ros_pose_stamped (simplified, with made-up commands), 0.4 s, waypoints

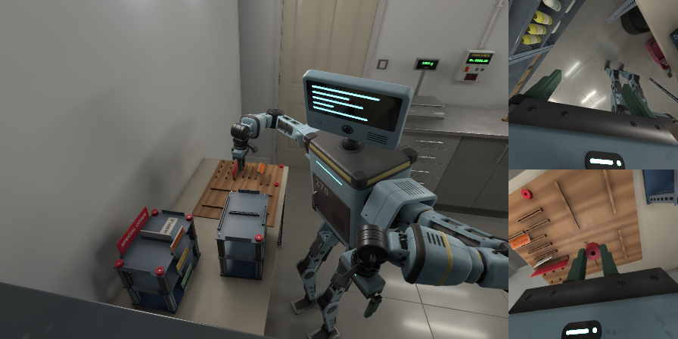R 336 -421 241, 0 -1 -100, 66 75 -1, 26. L 286 392 317, 0 0 -100, 0 -100 0, 110. Base. Camera 694 672 1032, -30 -76 -58, -93 37 0
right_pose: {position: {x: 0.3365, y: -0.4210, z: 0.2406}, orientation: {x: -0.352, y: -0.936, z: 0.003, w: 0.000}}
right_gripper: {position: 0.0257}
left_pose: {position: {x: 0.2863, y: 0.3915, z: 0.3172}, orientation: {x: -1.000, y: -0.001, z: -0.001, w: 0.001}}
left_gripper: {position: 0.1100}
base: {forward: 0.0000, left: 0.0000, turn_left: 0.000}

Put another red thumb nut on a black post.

right_pose: {position: {x: 0.4192, y: -0.3068, z: 0.2820}, orientation: {x: -0.163, y: -0.987, z: -0.002, w: 0.000}}
right_gripper: {position: 0.0000}
left_pose: {position: {x: 0.2863, y: 0.3917, z: 0.3171}, orientation: {x: -1.000, y: -0.001, z: -0.001, w: 0.001}}
base: {forward: 0.0000, left: -0.0001, turn_left: 0.000}
